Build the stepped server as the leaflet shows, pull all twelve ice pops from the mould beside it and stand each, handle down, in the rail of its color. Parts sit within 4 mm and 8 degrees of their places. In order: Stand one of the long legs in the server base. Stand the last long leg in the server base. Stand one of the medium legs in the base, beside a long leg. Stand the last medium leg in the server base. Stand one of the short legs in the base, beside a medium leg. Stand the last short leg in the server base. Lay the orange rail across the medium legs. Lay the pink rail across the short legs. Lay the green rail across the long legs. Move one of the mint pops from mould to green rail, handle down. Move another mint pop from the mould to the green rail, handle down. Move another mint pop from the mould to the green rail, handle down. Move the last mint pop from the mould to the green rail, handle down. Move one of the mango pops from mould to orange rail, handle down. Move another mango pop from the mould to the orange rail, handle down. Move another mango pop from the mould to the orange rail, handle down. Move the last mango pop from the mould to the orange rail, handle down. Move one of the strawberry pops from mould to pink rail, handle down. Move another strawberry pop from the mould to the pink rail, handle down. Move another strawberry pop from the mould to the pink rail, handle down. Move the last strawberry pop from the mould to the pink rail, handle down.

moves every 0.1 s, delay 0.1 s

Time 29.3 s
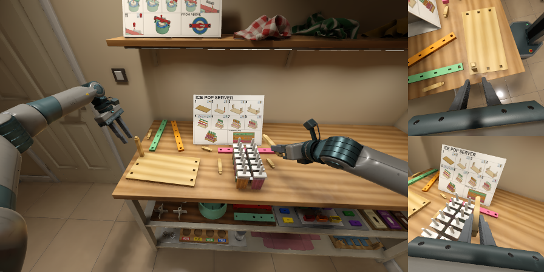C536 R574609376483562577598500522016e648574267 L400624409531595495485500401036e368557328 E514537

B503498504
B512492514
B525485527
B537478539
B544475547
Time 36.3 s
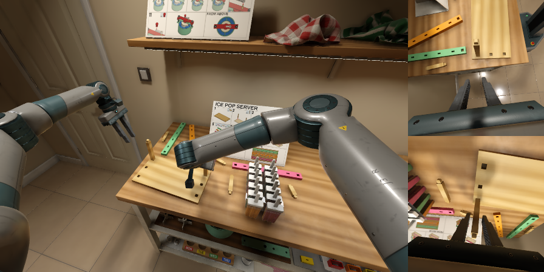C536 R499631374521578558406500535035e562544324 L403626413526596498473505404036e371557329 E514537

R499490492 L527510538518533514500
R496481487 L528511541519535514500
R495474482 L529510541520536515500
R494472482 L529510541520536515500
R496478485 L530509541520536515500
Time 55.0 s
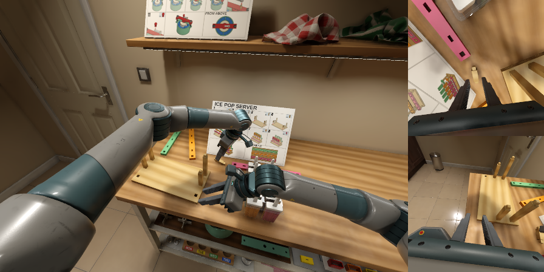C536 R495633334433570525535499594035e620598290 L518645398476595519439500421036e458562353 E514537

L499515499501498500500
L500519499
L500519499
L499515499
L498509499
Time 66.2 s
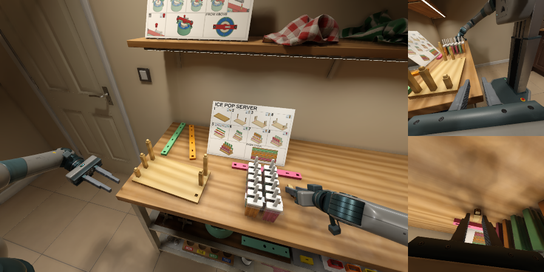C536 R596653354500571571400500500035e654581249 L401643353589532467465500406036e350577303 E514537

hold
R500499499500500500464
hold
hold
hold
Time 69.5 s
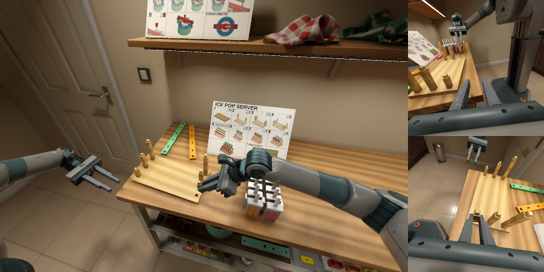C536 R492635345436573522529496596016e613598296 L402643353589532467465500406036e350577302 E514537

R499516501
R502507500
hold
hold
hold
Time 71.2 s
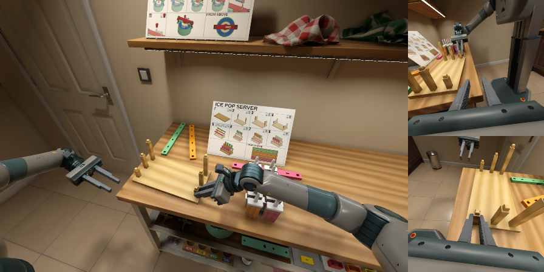C536 R490647347433570525535500594016e611607293 L402643353589532467465500406036e350577303 E514537

R501503499
hold
hold
R502503499500500499519 L504493504499499501516
R502502499 L509485510497498502500
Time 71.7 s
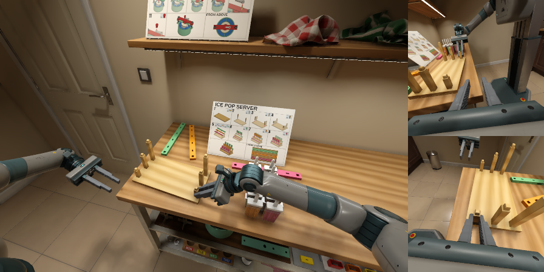C536 R490648347433570525535500594016e611607293 L402643353589532467465500406036e350577303 E514537

L518471522493496504500
R502497498 L526459531490494506500
R504494497 L533449539487492508500
R508490496 L537444543485491510500
R514482494 L541444546484488512500
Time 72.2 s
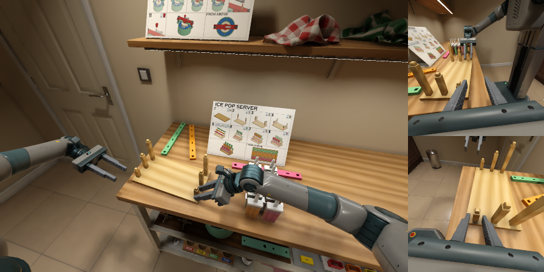C536 R491648347433570525535500594035e612607292 L409631363589534468471487405052e351574305 E514537

R519475492 L546447546483486514500
R520475492 L552453545482482517500
R515480493 L559460543482478519500e514477523
R509489495 L563469541482474523500
L565478537483472525500
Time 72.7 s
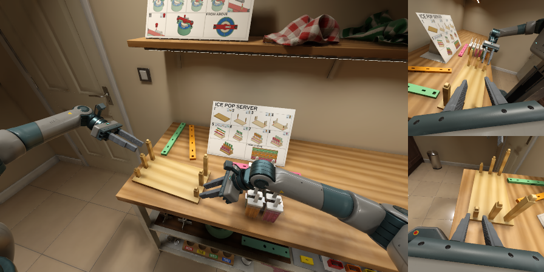C536 R497640344433570525535500594035e618602290 L429610383585547477498460409052e356566315 E514537

L565487535484470526500
L564495535486468526500
L560505539490466525500
L554513544494464524500
L547523551500463523500e549473538
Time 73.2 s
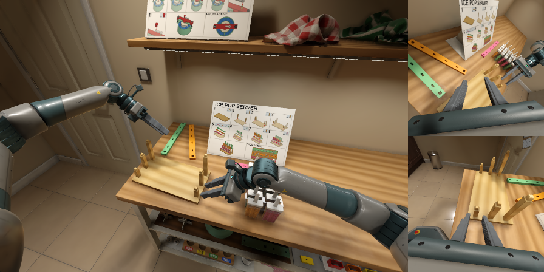C536 R498639344433570525535500594035e619601290 L457605399567574497552450430052e367554327 E514537

L539531557506462521500
L531540562512462520500
L524546565516463518500
L518551566519465518500
L515552565521466517500
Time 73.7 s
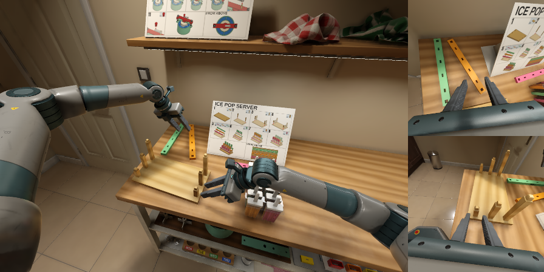C536 R497638344433570525535500594035e618601290 L473618423534588532592476469052e390545343 E514537

L513550557520470515500
L510546546517475512500
L505538528511484508500
L500530512
L497519502
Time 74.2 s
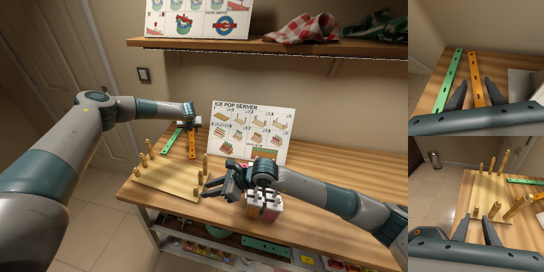C536 R497638344433570525535500594035e618601290 L479638446498580560600499505052e419554353 E514537

hold
hold
hold
hold
L500504498
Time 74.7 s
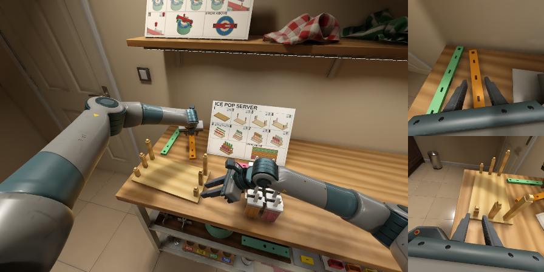C536 R497638344433570525535500594035e618601290 L479643447495579562600500508052e422557354 E514537

L500509498
R500499499 L500517498
L500521499
L500521498
L500516498
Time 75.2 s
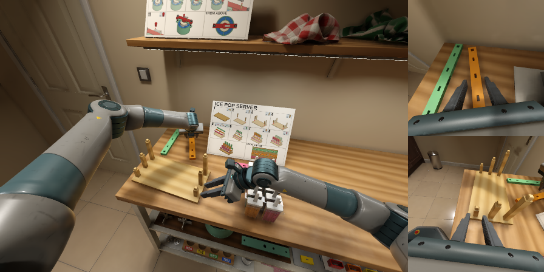C536 R497638344433570525535500594035e618601290 L479648447495579561600500508052e423561354 E514537

L500508498
hold
L500500499
L500499499
L500499499500500500460
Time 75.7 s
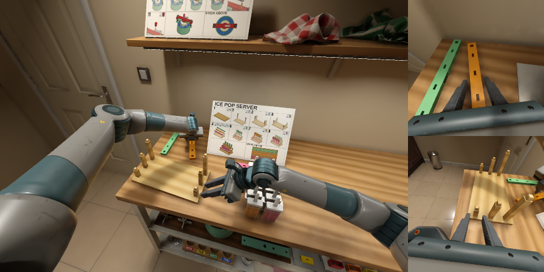C536 R497638344433570525535500594035e618601290 L478653447495579561600500508052e424564354 E514537

L500499499500500500460
L500499499500500500460
L500499499500500500490e505499500
L500499498500500500490
L500499498500500500490
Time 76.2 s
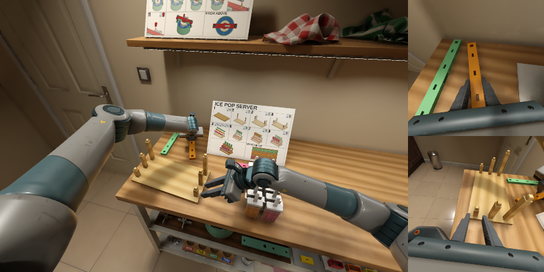C536 R497638344433570525535500594035e618601290 L478653447495579561600500508033e424564354 E514537

hold
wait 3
L500491499
L500482498500501500500
L497468493499506500500
L494460483497512500500
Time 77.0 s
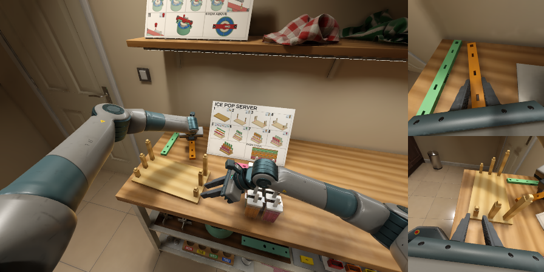C536 R497639344433570525535500594035e618601290 L478652447495579561600500507033e424562353 E514537

L488457470494522501500
L483459457491531501500e440465483
L480461448491538502500e433466476
L479460443492541501500e431472470
L481457439495543500500e432478465
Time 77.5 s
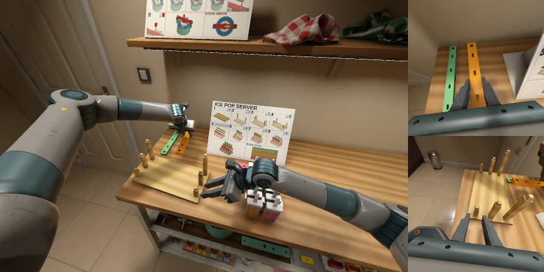C536 R497638344433570525535500594035e618601290 L473635434513584553597501474033e402548348 E514537

L482452438498543498500e434485461
L484448436501543497500e438489458
L485446436503542496500
L487452435503542495500
L488462436503542495500
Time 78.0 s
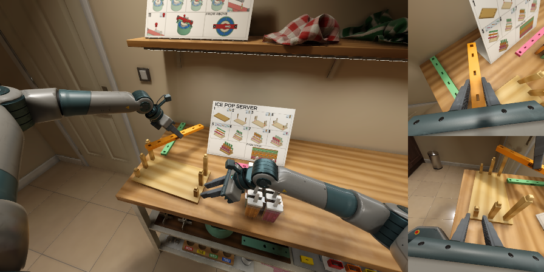C536 R497638344433570525535500594035e618601290 L465616409542584534563500423033e373541331 E514537

L490479437502543495500
L492493438502543496500
L494509439500544496500
L494521442500543497500e497515498
L495530448499538498500
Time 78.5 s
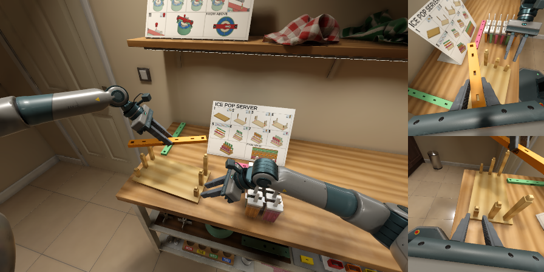C536 R498638344433570525535500594035e618601290 L460608383560580504506501400033e360547320 E514537

L495534457499531498500
L497531472499520499500
L499526486
L500515495
L501507498
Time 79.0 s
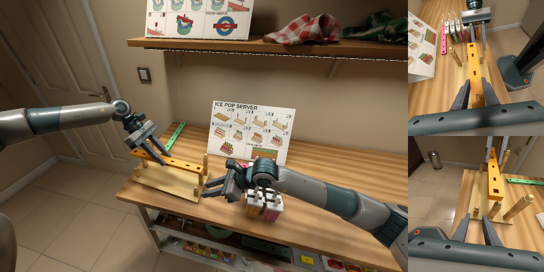C536 R498638344433570525535500594035e618601290 L458621367558578478465500406033e361552321 E514537

hold
hold
hold
L503499506
L505499512
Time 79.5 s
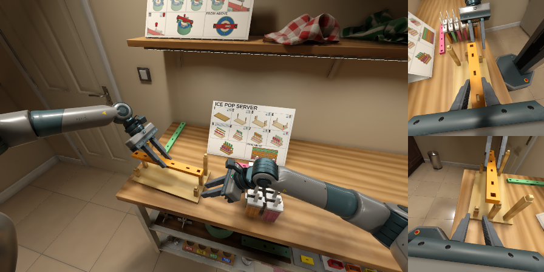C536 R498638344433570525535500594035e618601290 L458623367558578478465500406033e361553321 E514537

L507499515
L507500514501500501500
L505502510
L503504506
L501507502
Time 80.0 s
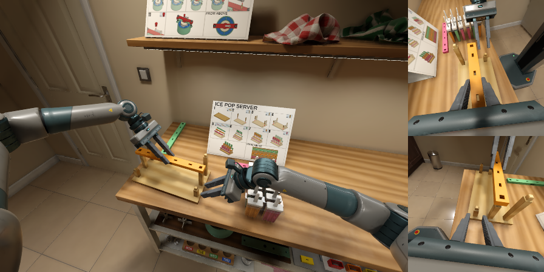C536 R497638344433570525535500594035e618601290 L460623373557579479465500406033e365554325 E514537

L501509500
L501509499
L501508499
hold
L500502498
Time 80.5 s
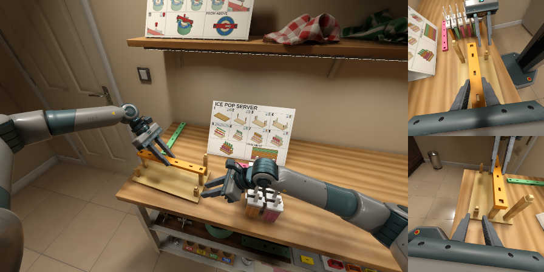C536 R497638344433570525535500594035e618601290 L461628374558579479465500406033e366555326 E514537

hold
hold
hold
R506498505499503498516 L500499499500500500513
R514497512498505495500
R528495525497510490500e501478511 L500498499
